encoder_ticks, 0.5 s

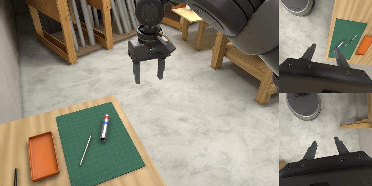R joints 127 -1 -124 84 -37 50 -167, 515 39 214, -17 25 -95, 6 97 25, 58. L joints -9 133 6 105 -70 39 113, 394 536 267, 1 -1 -100, 9 100 -1, 63. Torso joints 640. Camera -138 801 668, 72 -32 -61, -40 -91 0
3496,2033,634,2999,1622,2618,146,58,1947,3559,2118,3246,1247,2492,3337,63,640

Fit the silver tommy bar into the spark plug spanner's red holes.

3252,2153,814,2991,1775,2592,247,30,1874,3472,2005,3085,1325,2435,3045,36,640
